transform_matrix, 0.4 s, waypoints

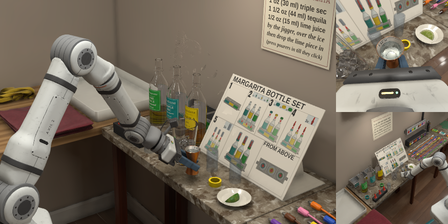R 644 172 50, 78 -23 -58, -29 -96 0, 31. Base. Camera 23 -1228 865, 33 86 -38, 93 -36 0
matrix: 0.554 -0.289 0.781 0.644 -0.169 -0.957 -0.234 0.172 0.815 -0.003 -0.580 0.050; gripper: 0.031
base: 0.000 0.000 0.000

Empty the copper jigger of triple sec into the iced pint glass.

matrix: 0.552 -0.296 0.779 0.632 -0.174 -0.955 -0.240 0.190 0.815 -0.003 -0.579 0.146; gripper: 0.029
